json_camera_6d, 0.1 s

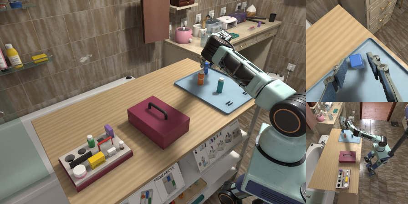R 355 -247 1373, -9 34 94, 98 -12 14, 52. Base. Camera 706, -3 -80 -60
{"arm": {"position": [0.355, -0.247, 1.373], "rotation": [-0.159, -0.932, 0.327, 0.983, -0.120, 0.136], "gripper": 0.052}, "base": [0.000, 0.000, 0.000]}

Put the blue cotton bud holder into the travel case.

{"arm": {"position": [0.355, -0.248, 1.373], "rotation": [-0.158, -0.932, 0.326, 0.983, -0.120, 0.136], "gripper": 0.017}, "base": [0.000, 0.000, 0.000]}
